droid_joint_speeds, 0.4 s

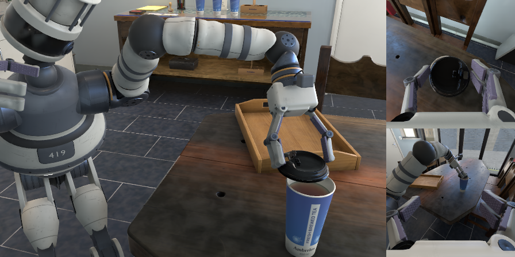R joints 149 65 107 129 129 41 1, 333 -35 358, 26 92 -30, 96 -28 -2, 120. L joints 160 -9 -67 85 92 -80 87, 571 383 210, 63 -23 -74, -35 -94 0, 87. Torso joints 307. Camera 981 -70 551, -79 43 -43, 48 88 -1

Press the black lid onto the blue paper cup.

[0.01, 0.00, 0.00, -0.01, 0.00, 0.01, 0.00, 0.00, -0.12, 0.06, 0.03, -0.11, 0.08, 0.06, 0.01, 0.30, -0.002]
